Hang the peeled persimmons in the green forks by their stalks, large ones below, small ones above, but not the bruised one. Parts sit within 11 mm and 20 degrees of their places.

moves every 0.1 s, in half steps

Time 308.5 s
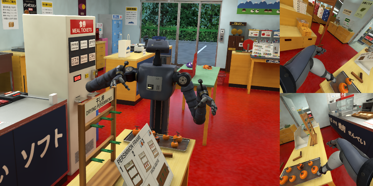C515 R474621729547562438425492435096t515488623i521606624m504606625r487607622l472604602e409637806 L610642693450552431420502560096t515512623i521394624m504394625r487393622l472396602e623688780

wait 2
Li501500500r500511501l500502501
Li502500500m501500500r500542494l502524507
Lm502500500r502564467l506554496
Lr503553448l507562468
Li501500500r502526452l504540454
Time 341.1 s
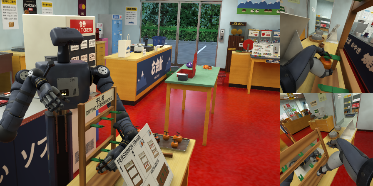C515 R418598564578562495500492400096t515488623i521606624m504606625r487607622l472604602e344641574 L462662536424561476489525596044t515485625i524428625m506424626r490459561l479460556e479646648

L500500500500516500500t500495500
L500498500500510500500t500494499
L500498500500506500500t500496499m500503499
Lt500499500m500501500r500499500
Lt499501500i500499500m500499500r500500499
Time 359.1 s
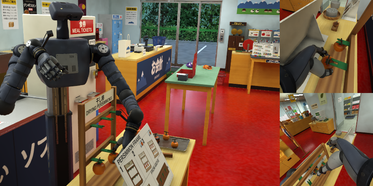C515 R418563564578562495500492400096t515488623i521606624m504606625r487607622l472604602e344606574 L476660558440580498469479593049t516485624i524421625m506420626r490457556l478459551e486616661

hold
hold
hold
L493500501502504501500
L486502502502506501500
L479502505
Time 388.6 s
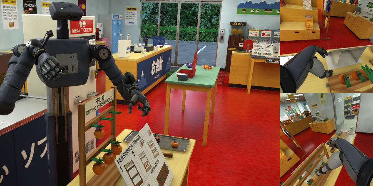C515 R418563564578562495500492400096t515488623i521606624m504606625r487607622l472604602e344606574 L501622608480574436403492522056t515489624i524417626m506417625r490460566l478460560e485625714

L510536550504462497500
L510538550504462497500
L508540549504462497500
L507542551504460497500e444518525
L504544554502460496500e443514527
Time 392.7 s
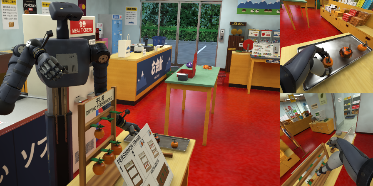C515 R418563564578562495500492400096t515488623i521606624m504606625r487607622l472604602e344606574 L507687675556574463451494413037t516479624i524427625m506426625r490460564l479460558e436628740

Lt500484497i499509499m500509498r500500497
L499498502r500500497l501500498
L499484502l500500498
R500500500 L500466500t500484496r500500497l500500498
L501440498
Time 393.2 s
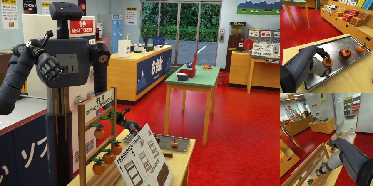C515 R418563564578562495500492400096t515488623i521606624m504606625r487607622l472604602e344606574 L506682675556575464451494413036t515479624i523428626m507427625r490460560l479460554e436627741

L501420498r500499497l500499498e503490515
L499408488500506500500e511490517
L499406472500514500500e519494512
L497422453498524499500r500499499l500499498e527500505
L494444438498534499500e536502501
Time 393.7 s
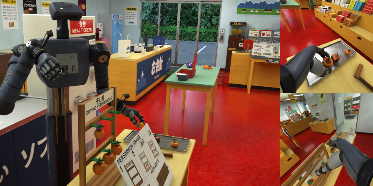C515 R418563564578562495500492400096t515488623i521606624m504606625r487607622l472604602e344606574 L506660668550575456440493420036t515478624i523428626m507427625r490459557l478458552e439626744

L494460434501538498500e541500499
L495466436500538500500r499499499e544498498
L496470439500538500500e547498497
L495472441500538500500e550496499
L497470442498538499500e553494498
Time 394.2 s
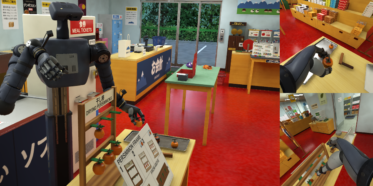C515 R418563564578562495500492400096t515488623i521606624m504606625r487607622l472604602e344606574 L504652652535575444419494442036t515478624i523428626m507427625r490458556l478458551e451626743

L496472444498538499500e554492496
L496472446500538500500e555490495
L498472447500538500500e557486494
L497472449500538500500e560484493
L497474449499538502500e561482491
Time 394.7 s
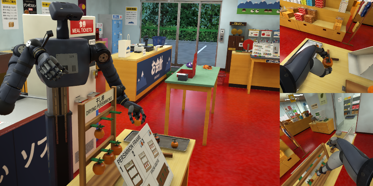C515 R418563564578562495500492400096t515488623i521606624m504606625r487607622l472604602e344606574 L502644636511575435403494477036t515478624i523428626m507427625r490458556l478458551e466623741

L497474449499538502500e563480488
L497476449500538500500e566478487
L496476451500538500500e565474484
L498476452500538500500e564472481
L499474450500536500500e564470477
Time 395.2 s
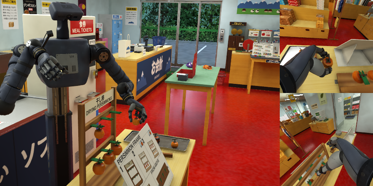C515 R418563564578562495500492400096t515488623i521606624m504606625r487607622l472604602e344606574 L500638622488575435401494512036t515478624i523428626m507427625r490458556l478458551e483617737

L499474450500536500500
L497476449499538502500
L496476451499538502500
L496474451498538499500
L497474449500538500500
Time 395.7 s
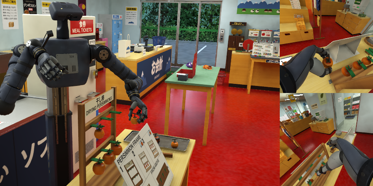C515 R418563564578562495500492400096t515488623i521606624m504606625r487607622l472604602e344606574 L498631609467575443411494544036t515478624i523428626m507427625r490458556l478458551e498609729

L498476447500538500500
L498474447500538500500
L496474446500538500500
L496474446499538502500
L496474444499536502500
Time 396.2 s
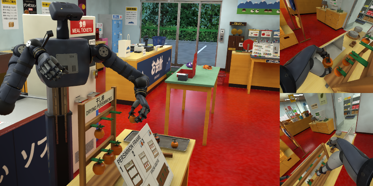C515 R418563564578562495500492400096t515488623i521606624m504606625r487607622l472604602e344606574 L497625595448574458431494572036t515478624i523428626m507427625r490458556l478458551e508602715

L495474441500536500500
L493472440500538500500
L494472438498538499500
L495472436498538499500
L493470435500538500500
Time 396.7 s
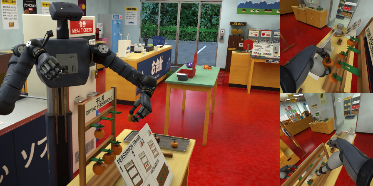C515 R418563564578562495500492400096t515488623i521606624m504606625r487607622l472604602e344606574 L495618581438574475457494590036t515478624i523428626m507427625r490458556l478458551e511601693

L494468434500536500500
L492468433500536500500
L489468431500536500500
L483474433498534499500
L471494444498530499500
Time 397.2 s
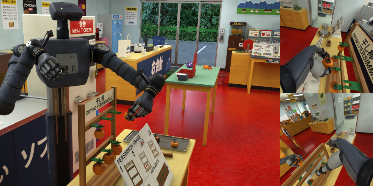C515 R418563564578562495500492400096t515488623i521606624m504606625r487607622l472604602e344606574 L492610562433574499492494600036t515478624i523428626m507427625r490458556l478458551e507594665

L457516457501526498500
L449534473501522498500
L447540486498516499500
L458536494498510499500
L474522498500506500500
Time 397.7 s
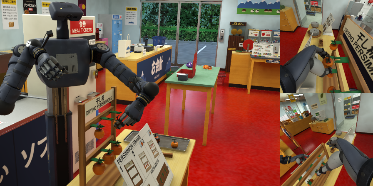C515 R418563564578562495500492400096t515488623i521606624m504606625r487607622l472604602e344606574 L480618557434575510508494600036t515478624i523428626m507427625r490458556l478458551e500595653

L488512498
L494508499
L496504500
hold
hold
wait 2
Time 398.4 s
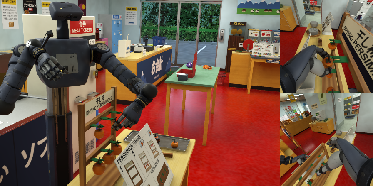C515 R418563564578562495500492400096t515488623i521606624m504606625r487607622l472604602e344606574 L478620557434574511509494599036t515478624i523428626m507427625r490458556l478458551e499596653

L492498503498504499500
L487498504498506499500
L481500506
L480500508500504500500
L480500508
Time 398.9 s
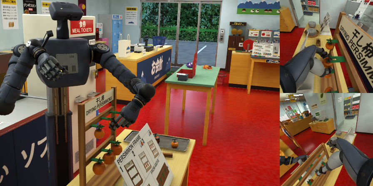C515 R418563564578562495500492400096t515488623i521606624m504606625r487607622l472604602e344606574 L475620558435575512512495599036t515478624i523428626m507427625r490458556l478458551e498597654

L480500508
L483502507
L487504504
L489506503
L494510503
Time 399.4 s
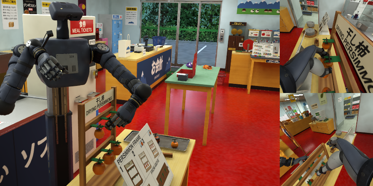C515 R418563564578562495500492400096t515488623i521606624m504606625r487607622l472604602e344606574 L471620560435575512513495599036t515478624i523428626m507427625r490458556l478458551e498599655

hold
hold
hold
Lt501492499i500504499m500504499
L498502499t500501500i500501500m500501500
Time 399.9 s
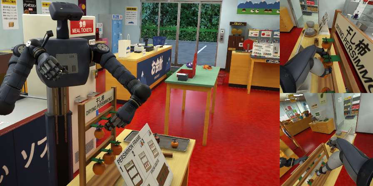C515 R418563564578562495500492400096t515488623i521606624m504606625r487607622l472604602e344606574 L470621560435575512513495599036t515478624i524428626m507427625r490458556l478458551e498599655

Lt500502500i500498500m500498500
Lt499502500i500497500m500497500
Lt499503500i500496500m500496500
Lt500506500i500493500m500493500r500501502l500501501
Lm500495500r501503503l501502505
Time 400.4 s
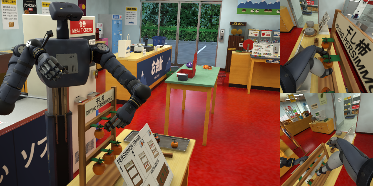C515 R418563564578562495500492400096t515488623i521606624m504606625r487607622l472604602e344606574 L470622560435575513513494599045t515483624i524423626m507423625r490458556l478458551e498600655

Lr500501506l500501503
Li500499500r500501504l501502505
Lr500500503l500501504
L510498498r500500502
L525498495r500500502
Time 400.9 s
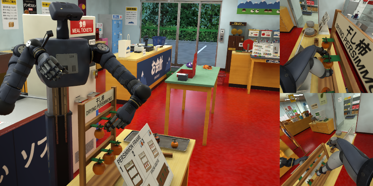C515 R418563564578562495500492400096t515488623i521606624m504606625r487607622l472604602e344606574 L471622560435575513513494599053t515487624i524419626m507419625r490460562l478461558e498599655

L548500494r500500502l501500501
L572500492500498500500r500500502l501500501
L582496511500488500500r500500502e524482515
L574496543500474500500e543508570
L562496571498466499500t500502500i500498500m500498500
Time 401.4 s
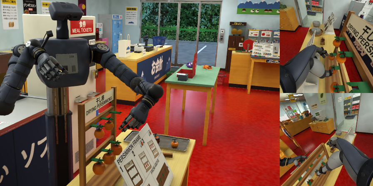C515 R418564563578562495500492400096t515488623i521606624m504606625r487607622l472604602e344606574 L488621562434575507503494600053t515487624i524419626m507419625r490460565l479461559e503596659

L551492583498462499500
L547492583499462502500
L544496579499462502500
L543496577500462500500
L543494577500462500500
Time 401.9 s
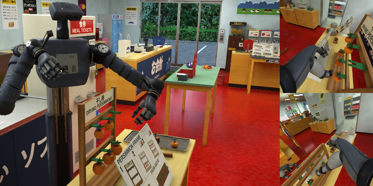C515 R418563564578562495500492400096t515488623i521606624m504606625r487607622l472604602e344606574 L501620582436575482468496595056t515489624i524417626m507418625r490460565l479461559e511600692

L545494578499462502500
L544496579499462502500
L544500579499462502500
L543504579500462500500
L543512579500462500500
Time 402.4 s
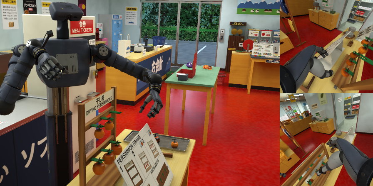C515 R418563564578562495500492400096t515488623i521606624m504606625r487607622l472604602e344606574 L512619601445574462440496580056t515489624i524417626m507418625r490460565l479461559e513591721

L544518579500462500500
L540522570499466502500e498418569
L529520553499474502500e501422546
L523520542500480500500e502434526
L521520538500480500500e501440519
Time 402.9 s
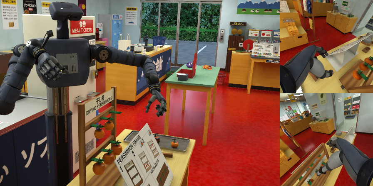C515 R418563564578562495500492400096t515488623i521606624m504606625r487607622l472604602e344606574 L523624619459574446418497557056t515489624i524417626m507418625r490460565l479461559e513572737

L519520537500482500500e499456515
L516522535499484502500
L516524535499484502500
L519524537500482500500
L521526538500482500500
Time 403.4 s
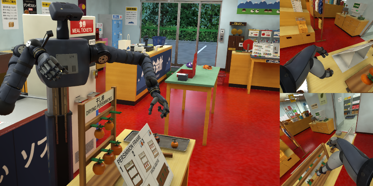C515 R418563564578562495500492400096t515488623i521606624m504606625r487607622l472604602e345606574 L528629627467573440411497545056t515489624i524417626m507418625r490460565l479461559e508572744

L526538550500476500500
L536554564500466500500e435578543
L540564575500462500500
L542566576500462500500
L542568576500460500500
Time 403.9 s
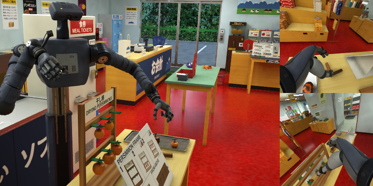C515 R418563564578562495500492400096t515488623i521606624m504606625r487607622l472604602e344606574 L539643644487573433401497516056t515489624i524417626m507418625r490460565l479461559e491592754

L541568573500460500500
L540568575500460500500
L541566573498462499500
L538562570498464499500e439556486
L536556561500468500500e451546481
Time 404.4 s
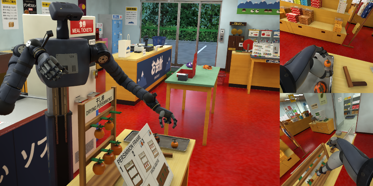C515 R418563564578562495500492400096t515488623i521606624m504606625r487607622l472604602e344606574 L550661664511572432402496481056t515489624i524417626m507418625r490460565l479461559e472610754

L526540545500476500500e465536482
L515526528500484500500
L508514515500492500500
L505506507500496500500
L503502504
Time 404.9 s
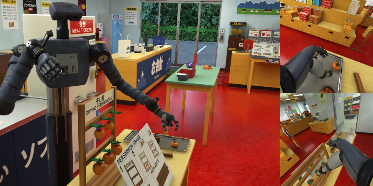C515 R418563564578562495500492400096t515488623i521606624m504606625r487607622l472604602e344606574 L555668671519572433405496468056t515489624i524417626m507418625r490460565l479461559e466615751

L501502503500498500500
hold
hold
L505508487
L509518473
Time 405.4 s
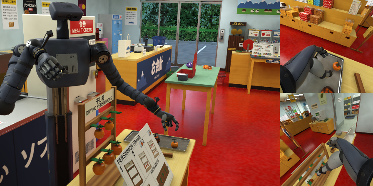C515 R418563564578562495500492400096t515488623i521606624m504606625r487607622l472604602e344606574 L555669671520572434406496467056t515489624i524417626m507418625r490460565l479461559e466617750

L513528457
L515536449
L513540453
L510540463
L507540474
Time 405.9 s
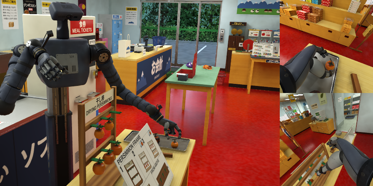C515 R418563564578562495500492400096t515488623i521606624m504606625r487607622l472604602e344606574 L559678660520572434405496468056t515489624i524417626m507418625r490460565l479461559e469624737

L506542480t500495500i500504500m500504500
L505538487t500487500i500512500m500512500e501514471
L503530490m500512500e502510479
L500518496t500493500m500508500e499506488
Li500500499m499501499e498502495
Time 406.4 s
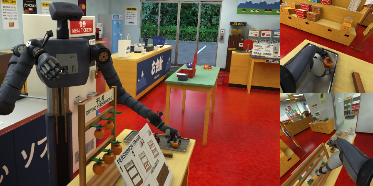C515 R418563564578562495500492400096t515488623i521606624m504606625r487607622l472604602e344606574 L560687656520572433405496468038t515481625i524427626m507427626r490460565l479461559e469628730

Lt500490498i499503499m499502498r500499498l500500498
Lt501484496i499506498m499505497r500500497
Ll501500497
Lt500484496i499510498m500508498r500500497
L500496500t500485497r500500497l501499498
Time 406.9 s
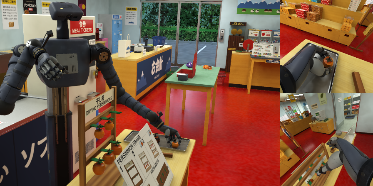C515 R418563564578562495500492400096t515488623i521606624m504606625r487607622l472604602e344606574 L560687656520572434406496468036t515478624i524427625m506427624r490460562l479461556e469628730

L500482500l500500498
L500462500r500500497l500500498
L501436498
L499418497500502500500m500507499r500499497l500499498e518472539
L492404489500510500500e531458548
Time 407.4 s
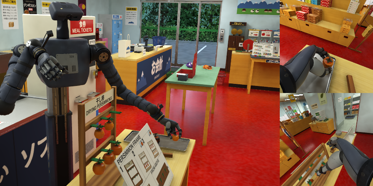C515 R418563564578562495500492400096t515488623i521606624m504606625r487607622l472604602e344606574 L560672656519572433405496468036t514478624i524427625m506428625r490460558l479460553e471624736

L481404481500518500500e538448552
L469424468500528500500r499499499l500499498e544444545
L463452458500536500500e550444535
L462468456500540500500e553440528
L461470457500540500500t502484497r500499499e559434522
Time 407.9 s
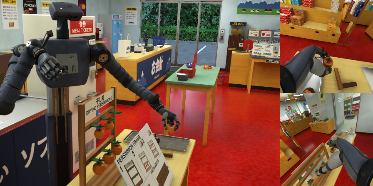C515 R418563564578562495500492400096t515488623i521606624m504606625r487607622l472604602e344606574 L550656646500572431400497497036t514478624i524427625m506428625r490459557l478459551e482610746

L462470460499538502500e562430514
L464472461499538502500e565424505
L467474460498540499500
L467474460498540499500
L467474460500540500500
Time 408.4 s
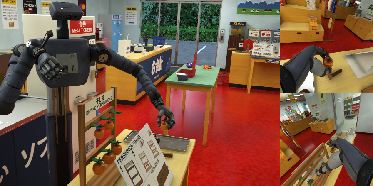C515 R418563564578562495500492400096t515488623i521606624m504606625r487607622l472604602e344606574 L540649635476572435405497532036t515478624i524427625m506428625r490458556l478459551e499591746

L468474461500538500500
L477478470500530500500
L483484480499522502500
L486486484499518502500e529456470
L488486485500518500500e520468474
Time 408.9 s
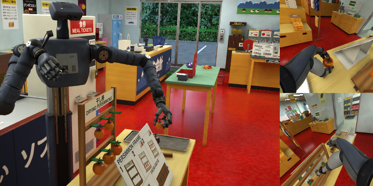C515 R418563564578562495500492400096t515488623i521606624m504606625r487607622l472604602e344606574 L533645629461572443416496553036t515478624i524427625m506428625r490458556l478459551e512573738

L487486486501518498500e513480480
L488486485500518500500e508490489
L484488483500518500500e503512490
L483484480500518500500e497522496
L479484480500522500500
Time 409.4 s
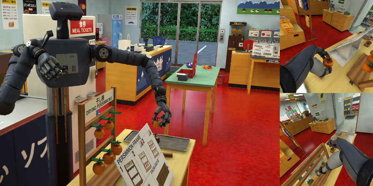C515 R418563564578562495500492400096t515488623i521606624m504606625r487607622l472604602e344606574 L530641625452572450425496567035t515478624i524427625m506428625r490458556l478459551e514572735

L475478471499530502500
L468472463499536502500
L467468460500538500500
L467468460500538500500
L467470460500538500500
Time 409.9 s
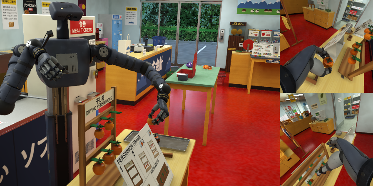C515 R418563564578562495500492400096t515488623i521606624m504606625r487607622l472604602e344606574 L521634616438572469451496587036t515478624i524427625m506428625r490458556l478459551e514583728

L465470459500540500500
L463468458500540500500
L463468458500538500500
L464470456500538500500
L461470457500538500500
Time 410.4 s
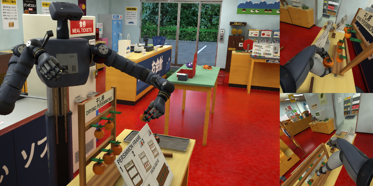C515 R418563564578562495500492400096t515488623i521606624m504606625r487607622l472604602e344606574 L511626605431572493486496599036t515478624i524427625m506428625r490458556l478459551e515592710

L459468454500538500500
L459470454500538500500
L457470453498538499500
L455474452498536499500
L450482449500534500500
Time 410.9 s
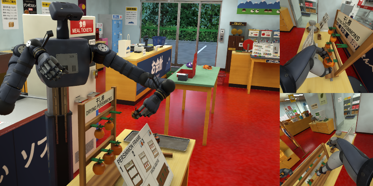C515 R418563564578562495500492400096t515488623i521606624m504606625r487607622l472604602e344606574 L501619595432572514517497599036t515478624i524427625m506428625r490458556l478459551e514594686

L447490445500530500500
L446500443501524498500
L451506447501518498500
L463508463500512500500
L477506479500508500500e490494472
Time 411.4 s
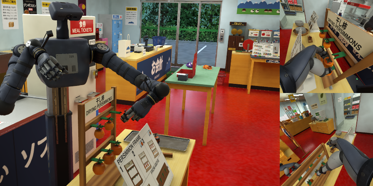C515 R418563564578562495500492400096t515488623i521606624m504606625r487607622l472604602e344606574 L487619582437572529537496593036t515478624i524427625m506428625r490458556l478459551e508593666

L489504490
L496500495
L497500496
hold
L498500499
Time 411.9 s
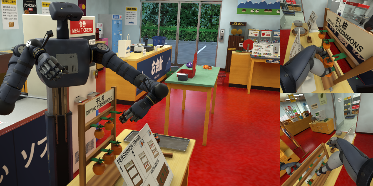C515 R418563564578562495500492400096t515488623i521606624m504606625r487607622l472604602e344606574 L486620580437572529538496592036t515478624i524427625m506428625r490458556l478459551e507593664

hold
hold
L494500503500502500500
L486500506500504500500
L480500508500504500500
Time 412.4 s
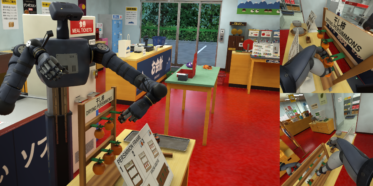C515 R418563564578562495500492400096t515488623i521606624m504606625r487607622l472604602e344606574 L484620581438572530540496592036t515478624i524427625m506428625r490458556l478459551e507593664

L480500508
L480498508
L481500506
L484502505
L487504504
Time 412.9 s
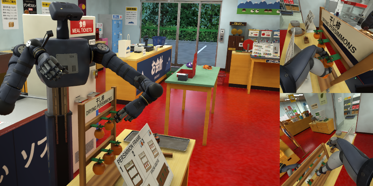C515 R418563564578562495500492400096t515488623i521606624m504606625r487607622l472604602e344606574 L479620583438572530540496591036t515478624i524427625m506428625r490458556l478459551e507595666

L489508503
L492510503
L496506503
hold
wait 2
Lt500492498i499504499m500504499
